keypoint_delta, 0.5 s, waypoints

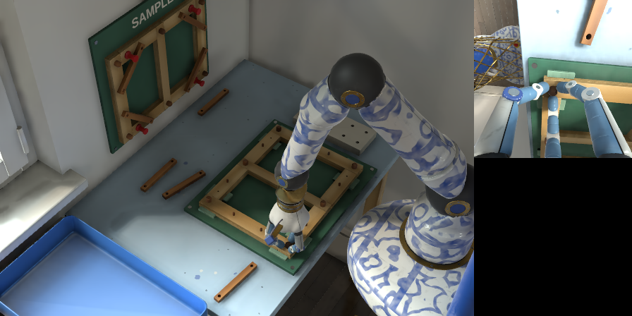R 121 1319 971, 2 100 0, -48 1 88, 17, tips 0 -16 146, 13 8 146, -15 9 146. Base. Camera 1352, 0 72 69, 100 0 0

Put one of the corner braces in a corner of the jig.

R500492500506500488493501512t500493500i506504501m495503501 B500500500
